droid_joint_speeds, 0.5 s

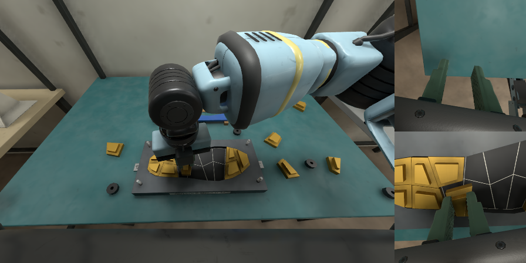R joints 135 9 -94 112 102 -84 90, 364 31 62, 0 -1 -100, 21 -98 1, 18. L joints 120 98 -66 128 104 -108 22, 317 456 126, -1 0 -100, -17 -99 0, 32. Torso joints 342. Base. Head 0 52. Camera 211 0 386, 62 0 -78, 0 -100 0

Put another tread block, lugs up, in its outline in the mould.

[-0.02, -0.01, -0.02, -0.01, -0.03, 0.01, 0.02, 0.93, 0.00, 0.00, 0.00, 0.00, 0.00, 0.00, 0.00, 0.71, 0.000, 0.000, 0.000, 0.000, 0.00, 0.00]
